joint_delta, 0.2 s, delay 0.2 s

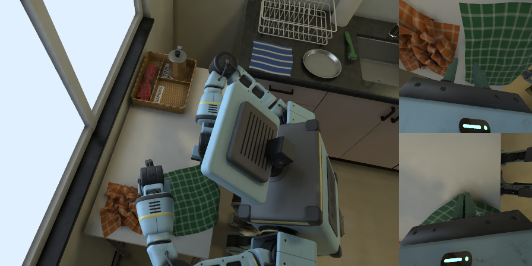R joints 146 29 -109 131 -80 72 7, 362 -95 31, 1 -1 -100, -100 1 -1, 2. L joints 139 28 -97 98 104 -88 -7, 515 104 92, -1 -1 -100, -97 -24 1, 34. Torso joints 310. Base. Camera 368 420 1183, 3 -50 -87, -98 -19 7

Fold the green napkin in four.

R497500498500497498501501 L474380489378490519565500 T502 B500500500
